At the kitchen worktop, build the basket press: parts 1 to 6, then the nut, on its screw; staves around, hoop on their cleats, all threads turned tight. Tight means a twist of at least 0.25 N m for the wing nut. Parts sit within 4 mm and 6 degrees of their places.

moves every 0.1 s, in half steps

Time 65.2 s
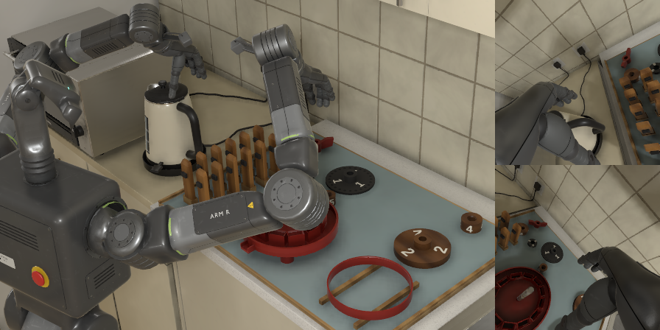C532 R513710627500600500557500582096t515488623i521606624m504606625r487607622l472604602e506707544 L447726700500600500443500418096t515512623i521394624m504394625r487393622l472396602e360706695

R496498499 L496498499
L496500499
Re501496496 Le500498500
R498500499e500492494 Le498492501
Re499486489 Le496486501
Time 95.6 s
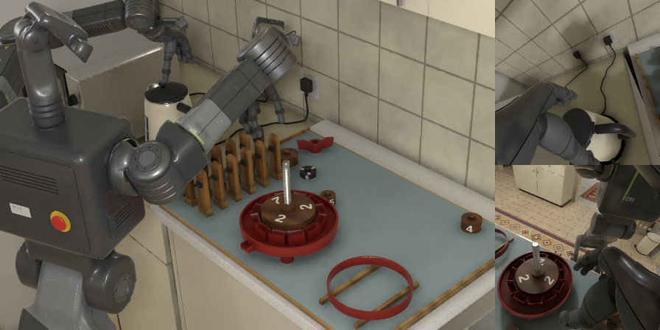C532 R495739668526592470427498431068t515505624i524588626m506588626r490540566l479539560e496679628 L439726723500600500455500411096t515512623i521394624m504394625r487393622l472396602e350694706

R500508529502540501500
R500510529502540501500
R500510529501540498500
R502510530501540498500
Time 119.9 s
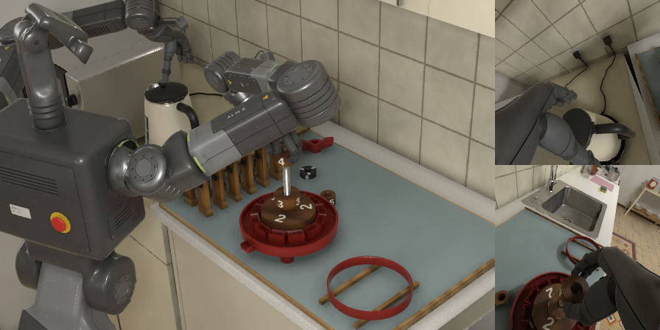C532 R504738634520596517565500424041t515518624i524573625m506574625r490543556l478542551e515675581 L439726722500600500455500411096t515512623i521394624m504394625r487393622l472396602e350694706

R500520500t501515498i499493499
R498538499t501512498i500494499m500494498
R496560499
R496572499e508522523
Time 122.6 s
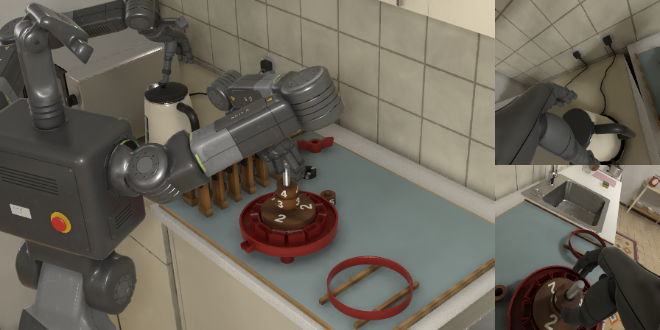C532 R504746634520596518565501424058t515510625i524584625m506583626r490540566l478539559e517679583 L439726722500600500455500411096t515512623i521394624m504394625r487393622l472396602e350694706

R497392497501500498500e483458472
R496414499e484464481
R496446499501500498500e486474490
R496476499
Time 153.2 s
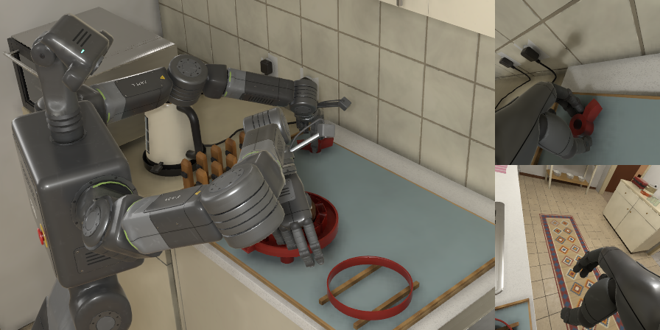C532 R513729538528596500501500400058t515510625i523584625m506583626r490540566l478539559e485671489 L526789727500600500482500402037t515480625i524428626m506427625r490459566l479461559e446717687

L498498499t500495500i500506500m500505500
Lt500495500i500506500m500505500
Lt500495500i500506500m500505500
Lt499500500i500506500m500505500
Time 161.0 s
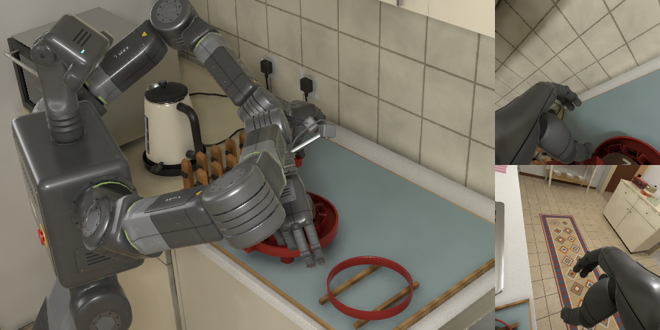C532 R513729538528596500501500400058t515510625i523584625m506583626r490540566l478539559e486671490 L517734635517595526446531421062t515490624i524413625m506413625r490460566l479461560e449669662

L430500476500504500500t502503500e485480502
L424498504t501504500
L433500533500504500500t499504500
L450500559499504502500t498504500
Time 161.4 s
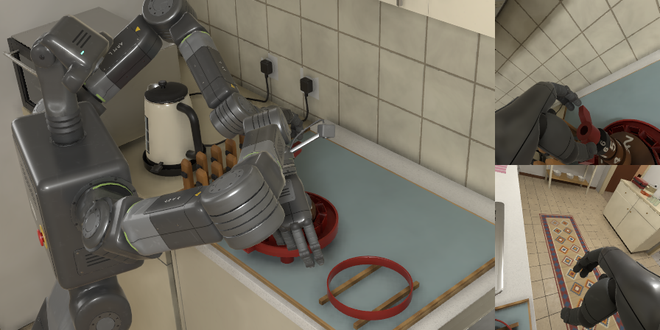C532 R513729538528596501501500400058t515510625i523584625m506583626r490540566l478539559e486671490 L504734634518595526445531423065t518492624i524413625m506413625r490460566l479461560e445666666

L478500573499504502500t497503500
L508500575500504500500t496502500e469502554
L539500563500504500500t496500500e482506534
L561500542500504500500t496498500e503514511
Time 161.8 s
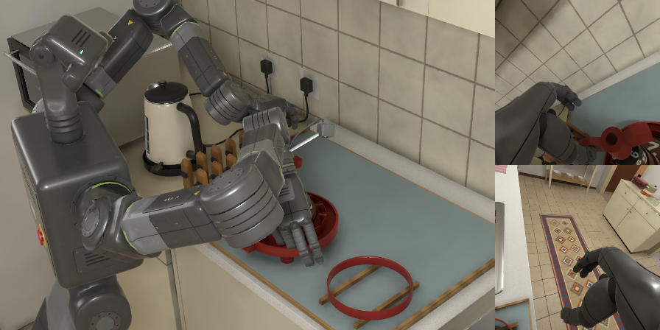C532 R513729538528596500501500400058t515510625i523584625m506583626r490540566l478539559e486671490 L504735648519595524442531425070t515498624i524413625m506413625r490460566l479461560e438666677

L572500512500504500500t498496500e522518489
L570500480500506500500e534516468
L557498453t502495500
L533498434501504498500
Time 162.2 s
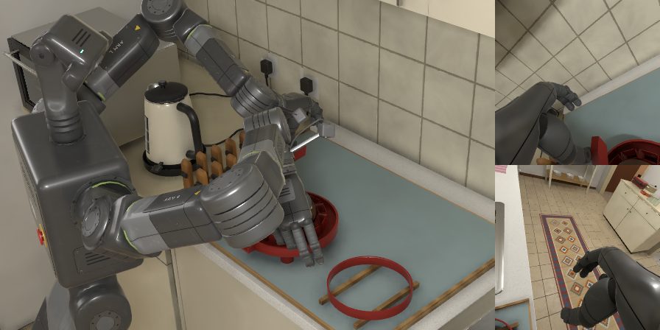C532 R513729538528596500501500400058t515510625i523584625m506583626r490540566l478539559e486671489 L517735646518595524439530426067t511495624i524413625m506413625r490460566l479461560e444670672

L503498428501504498500t504497501
L471500432501504498500t504499501
L446500450501504498500t504501501e500484479
L428500474500504500500t503503500e485478500
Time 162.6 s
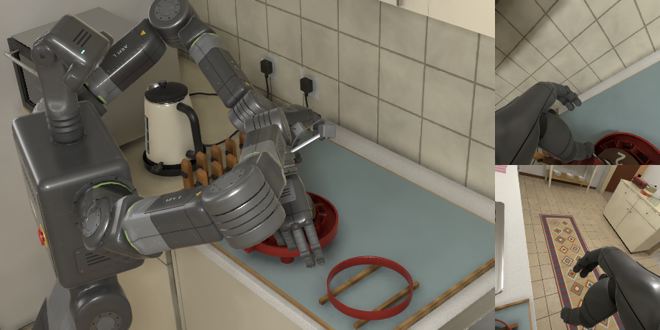C532 R513729538528596500501500400058t515510625i523584625m506583626r490540566l478539559e486671490 L515735633520595524438531428062t515490625i524413625m506413625r490460566l479461560e448669665

L424500504498504499500t501504500
L433500533498504499500
L453500557500504500500t498504499
L478498573500504500500
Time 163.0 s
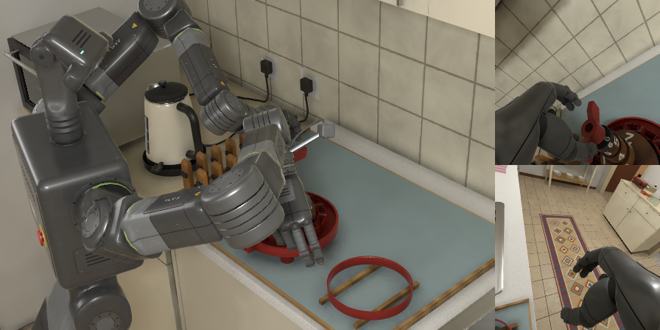C532 R513729538528596501501500400058t515510625i523584625m506583626r490540566l478539559e486671490 L502736637521595523436531430065t518493625i524413625m506413625r490460566l479461560e441666672

L509500573499504502500t497502499e465502551
L538500565499504502500t496500500
L559500541502504501500
L571500514501504498500t497497500
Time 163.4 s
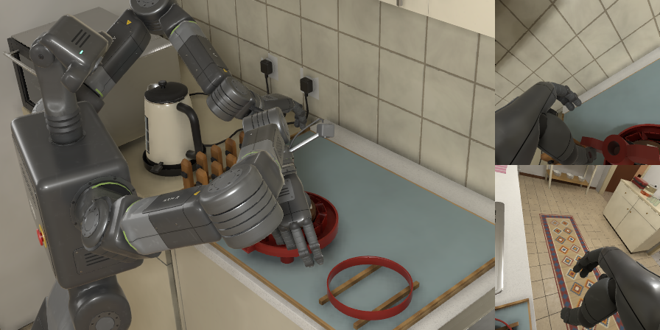C532 R513729538528596500501500400058t515510625i523584625m506583626r490540566l478539559e486671489 L508736649521595522434530432070t514498624i524413625m506413625r490460566l479461560e437668680

L569500482501506498500t499496500
L558500454t501495500e540510453
L533498434500504500500e538502444
L504498424500504500500t504497501e529496448
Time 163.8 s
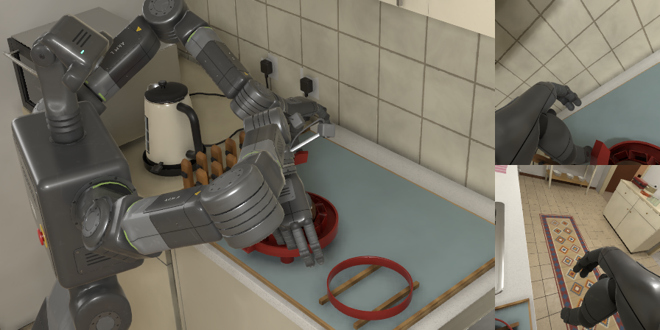C532 R513729538528596500501500400058t515510625i523584625m506583626r490540566l478539559e486671490 L520736642521595521431530434065t511493624i524413625m506413625r490460566l479461560e444670672

L472498430501504498500e517492463
L444500447501504498500t504500501e502486480
L430500476500504500500t503502500e487482503
L424500506500504500500t502503500
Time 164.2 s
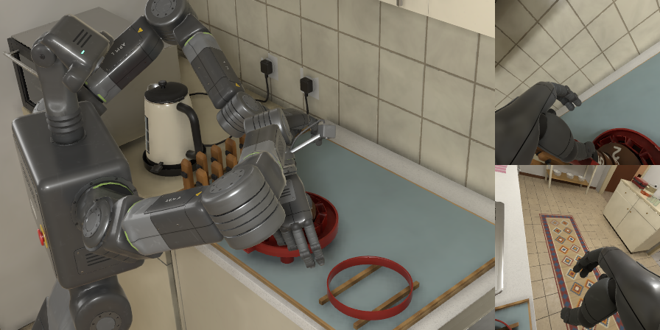C532 R513729537528596501501500400058t515510625i523584625m506583626r490540566l478539559e486671490 L512736630523595521430531436062t516490625i524413625m506413625r490460566l479461560e445668668

L432500535500504500500t501504500
L449500556500504500500t499504500
L478500571500504500500t498504500
L508500575499504502500t496503499
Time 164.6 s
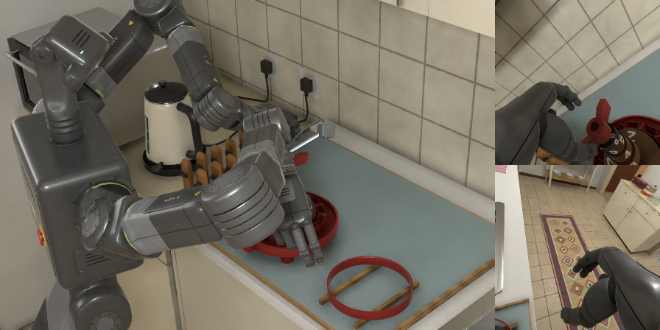C532 R513729538528596501501500400058t515510625i523584625m506583626r490540566l478539559e486671490 L502736640524595520428531438067t518494625i524413625m506413625r490460566l479461560e438667678

L537500562499504502500e478510535
L561500542500504500500t496499499e499512512
L572498512501504498500e520512489
L571500482501506498500t498496500e538516469
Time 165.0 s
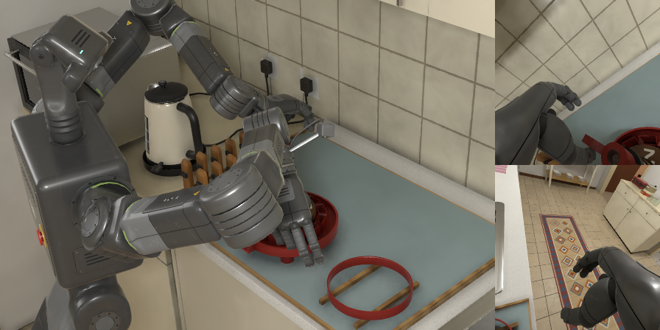C532 R513729538528596500501500400058t515510625i523584625m506583626r490540566l478539559e485671489 L512737648523595520426531440069t514497624i524413625m506412625r490460566l479461560e437670682

L557500453t500496501e541510455
L533500434500504500500e541506449
L504498426500504500500t503497501e532500451
L472498430501504498500t504498500e519492462
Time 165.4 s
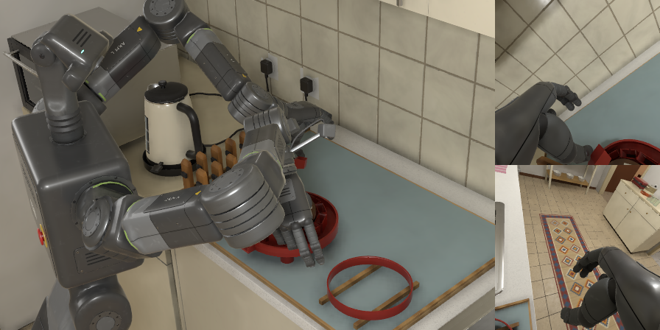C532 R513729538528596500501500400058t515510625i523584625m506583626r490540566l478539559e486671490 L521737637524595519424530443064t512492624i524413625m506412625r490460566l479461560e444671673

L446500448501504498500t504500500e503486480
L427500471498504499500t504502500e487482501
L428500499498504499500t502504500
L438500520500504500500t501504500
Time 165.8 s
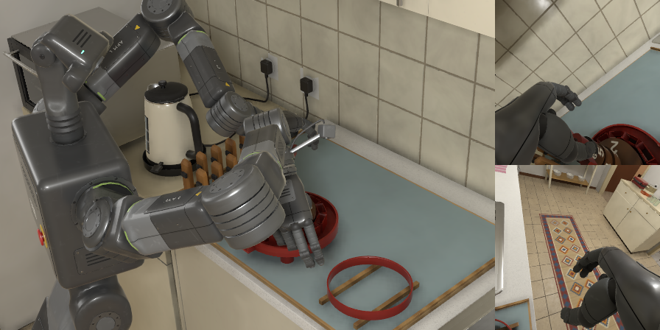C532 R513729537528596501501500400058t515510625i523584625m506583626r490540566l478539559e486671490 L509737630525595518423531445063t517491625i524413625m506413625r490460566l479461560e443668672

L457498529t499504500
L474500528t499503500
L484500520t498503500
L492498514t497502500
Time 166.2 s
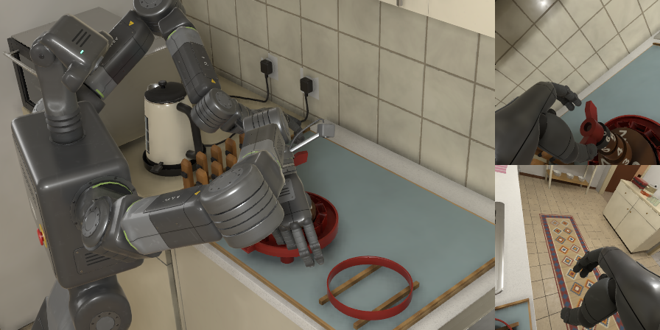C532 R513729538528596500501500400058t515510625i523584625m506583626r490540566l478539559e486671490 L503738635525595518422531446066t518494625i524413625m506413625r490460566l479461560e439667677

L495498509
L496498505t497501499
Lt497500499
hold
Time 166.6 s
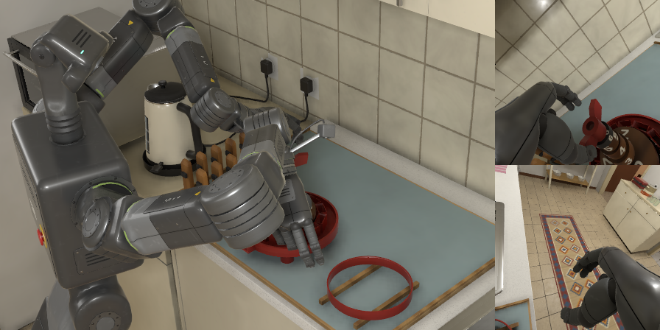C532 R513729538528596500501500400058t515510625i523584625m506583626r490540566l478539559e486671490 L503738636525595518422531446068t516495624i524413625m506413625r490460566l479461560e438667678

Lt497499500
Lt497499500
hold
Lt498498500
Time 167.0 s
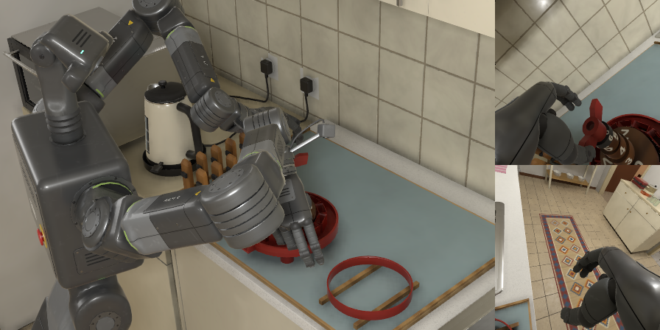C532 R513729538528596500501500400058t515510625i523584625m506583626r490540566l478539559e486671490 L503738636525595518422531446067t515495624i524413625m506412625r490460566l479461560e438667678

L499498502496502505500
L502502501490502514500
L504506501483500522500
L504508501482500526500
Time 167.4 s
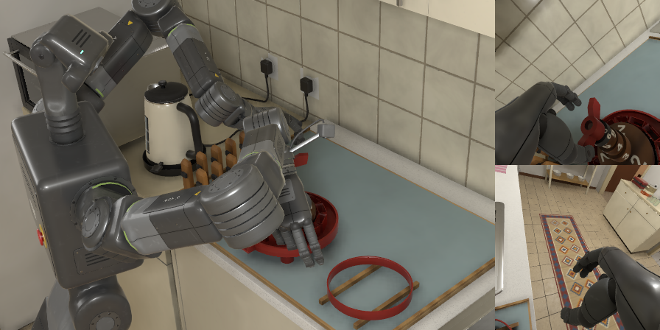C532 R513729538528596500501500400058t515510625i523584625m506583626r490540566l478539559e486671490 L503739635517598512420521445066t514494624i524413625m506413625r490460566l479461560e437669680

L504508499482500526500e499512510
L504508499483500524500t501500500e502512509
L504506499486508519500t502500500e499512512
L500502500493522509500
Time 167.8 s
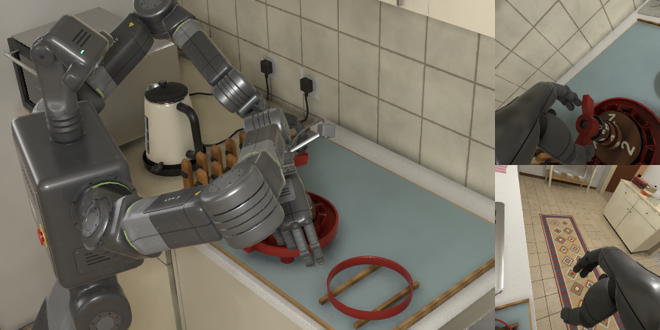C532 R513729538528596501501500400058t515510625i523584625m506583626r490540566l478539559e486671489 L504740634501600501417501444066t514494624i524413625m506412625r490460566l479461560e437671683

L497500503499534502500
L497498503500540500500
L497498503500542500500
L499498502498542499500
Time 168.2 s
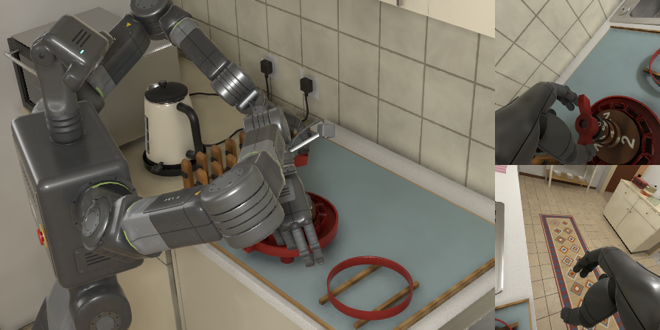C532 R513729538528596500501500400058t515510625i523584625m506583626r490540566l478539559e486671490 L504741635499600500406499467066t516494624i523413625m506412625r490460566l479461560e434674688

L499498502498542499500e477514529
L499498502500540500500t498500500
L498498501501540498500
L498498501500542500500
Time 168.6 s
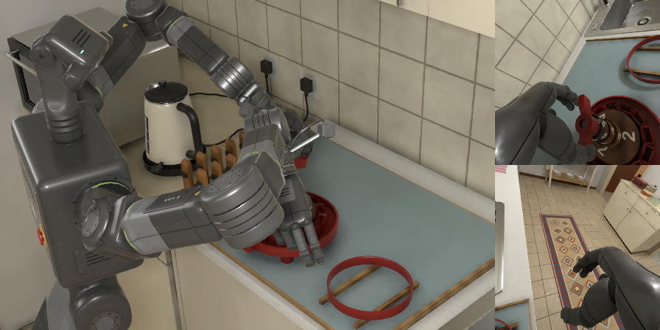C532 R513729538528596500501500400058t515510625i523584625m506583626r490540566l478539559e486671489 L504741635500600501400500495066t516494624i523413625m506412625r490460566l479461560e430677694

L499498502498542499500
L499498502498542499500t498500501
L499498502500540500500
L499498502500540500500i501500500e492516514
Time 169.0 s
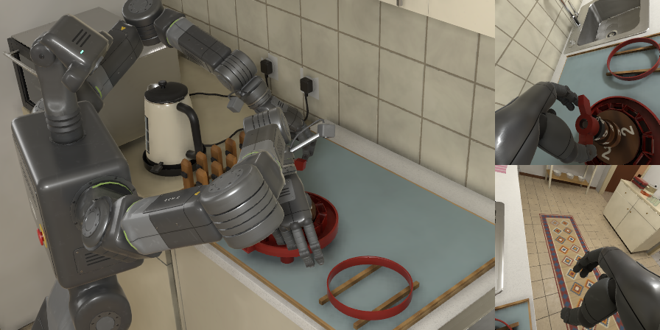C532 R513729538528596500501500400058t515510625i523584625m506583626r490540566l478539559e486671489 L505741635499600500403499523067t517494625i523413625m506413625r490460566l479461560e427682698

L499498502500540500500t497501500
L498498501499536498500t498494500i500504500m500504500r500500499l500499499
L498500501499532498500t498485499i500508500m500508499r500500497l501500498
L498498501500528500500t497476498i500512500m500511499l501500497
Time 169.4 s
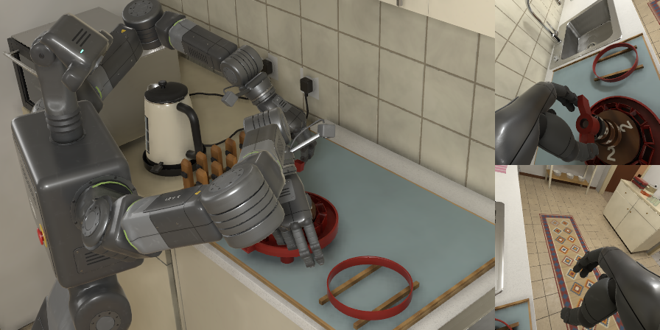C532 R513729538528596500501500400058t515510625i523584625m506583626r490540566l478539559e486671489 L505741635500600500411500545063t521493625i522413625m506416625r490460565l479461559e426685700

L498498499500522500500t496480498i501511500m500507499r500500497l501499497
L498498499500518500500t494488499i502508500m499500500r500500497l501500497
L498498499500512500500t493495499i502505500m500495500r500500497l500500498
L498498499500508500500t492498499i502504500m500494500r500500497l500500498
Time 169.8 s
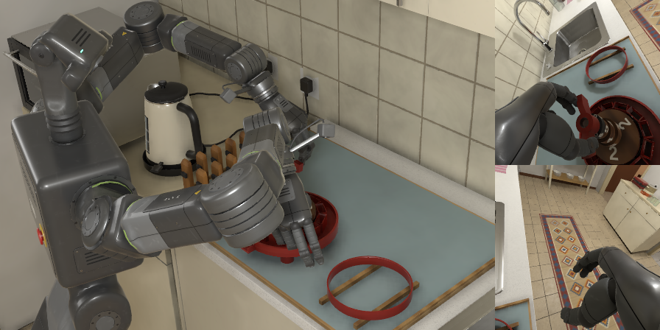C532 R513729538528596500501500400058t515510625i523584625m506583626r490540566l478539559e486671490 L505741635499600500416499555055t524487625i521413625m506421624r490460561l479461555e427687701

Lt492500500i502503500m501495501r500499497l500499498
Lt492501500i503502500
Lt492501500m500498500r500499500l500499500
Lt492501500i502501500m500498500l500500501
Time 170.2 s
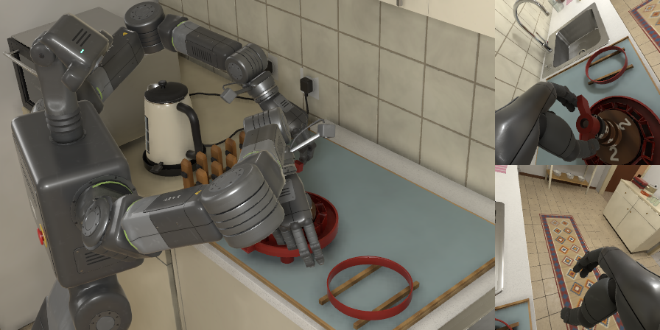C532 R513729538528596500501500400058t515510625i523584625m506583626r490540566l478539559e486671489 L505741635499600500416499555060t524489625i521413625m506415625r490459559l479460553e427688701

L496498501500492500500t492503500i502500500m500497500r500500502
L496496501500478500500t491506500i502497500m500495500r500500503l500500502e495478495
L495490503501472498500t492509500i502495500m500494500r500501503l501502503
L495482503501476498500t494509499i502495500m500495500l500501505
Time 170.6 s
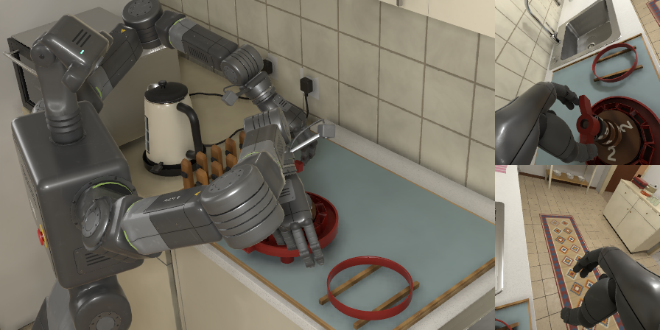C532 R513729538528596500501500400058t515510625i523584625m506583626r490540566l478539559e486671489 L505740635500600500409500542071t517496625i523410625m506409625r491460562l479461556e426684700

L495468503500484500500t496506499r500500502
L498460501499490502500r500500502l500500502
L498468501500496500500t499500500
L498484499t500499500r500500502
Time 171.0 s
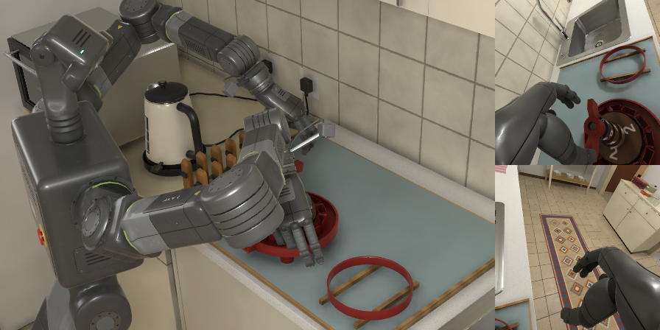C532 R513729538528596500501500400058t515510625i523584625m506583626r490540566l478539559e486671489 L505734635500600500407499536077t514500624i524408625m506408625r491460564l479461559e426680699

Lr500500502l500500501
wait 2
Li500499500m500501500
Lt500503501i498496501m499513497
Lt500508500i495491500m498535484
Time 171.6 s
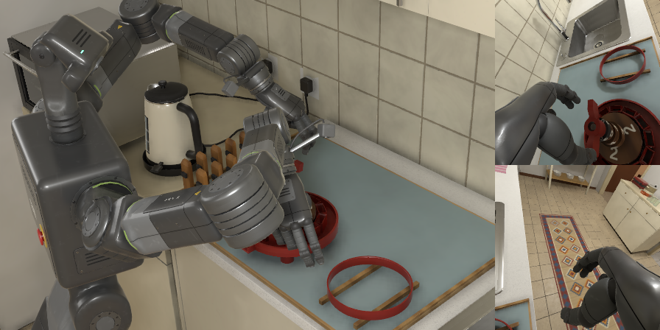C532 R513729538528596500501500400058t515510625i523584625m506583626r490540566l478539559e486671489 L505734635500600500407500536076t514500624i523406626m506412624r491460566l478461560e426680698

Lt501511499i493489499m499541465
Lt501510498i494492498m501532455
hold
hold
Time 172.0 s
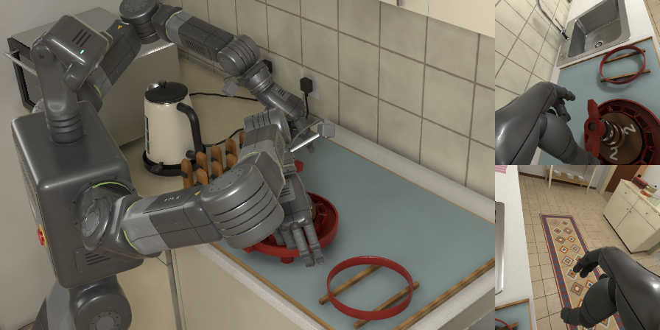C532 R513729538528596500501500400058t515510625i523584625m506583626r490540566l478539559e486671489 L505734635500600500407500537071t515511623i516395624m506456579r491460566l478461560e426680698

Lt500501500m500501496
hold
hold
L492496523500490500500t500489502i500510502
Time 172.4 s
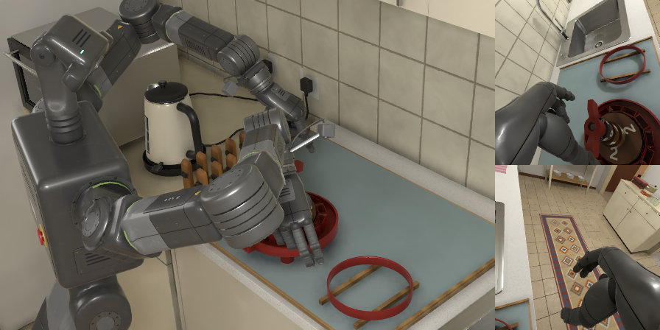C532 R513729538528596500501500400058t515510625i523584625m506583626r490540566l478539559e486671489 L505734635500600500407500537072t515513623i516395624m506457575r491460566l478461560e426680698

L487494548500480500500t500488502i500516502e469492516
L482496574500470500500t500488501i500515501e453494526
L478504585500466500500t500490500i500511500e448500529
L476514593500462500500t500491500i500510500e445508533
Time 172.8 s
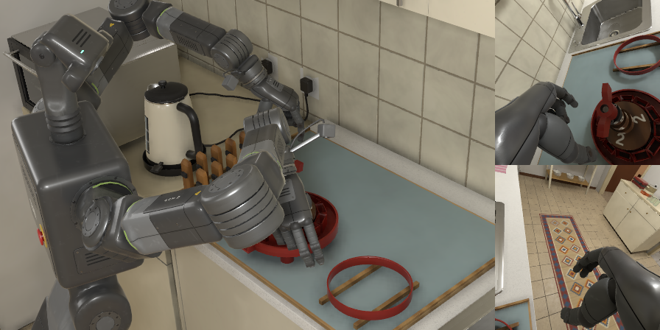C532 R513729538528596501501500400058t515510625i523584625m506583626r490540566l478539559e486671489 L502734647500600500402500519048t515498625i516412626m506457575r491460566l478461560e418680703

L476522595500462500500t500490500i500511500e448512529
L478526594500462500500t500490500i500511500e451514526
L479528592500462500500t500491500i500512500
L479528592502462501500t500491500i500511500
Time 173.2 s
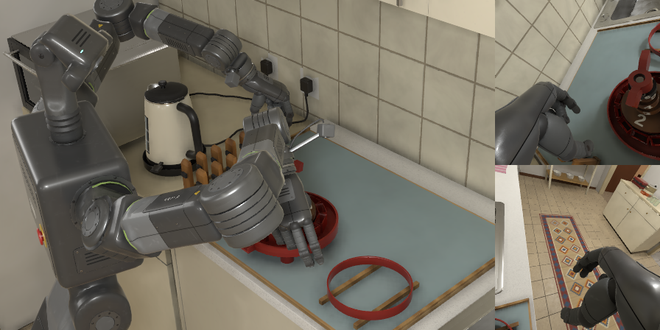C532 R513729538528596500501500400058t515510625i523584625m506583626r490540566l478539559e486671489 L498739666500600499400500493029t515486625i516426626m506457575r491460566l478461560e408683708

L478526594502462501500t500491500i500506500
L478526594502462501500t500490499i499504499
L478528594500460500500t500497499i500505499m500499499l501500499e465520515
L479528592500460500500t500492498i501512497m500500498r500500498l501500498e468514512
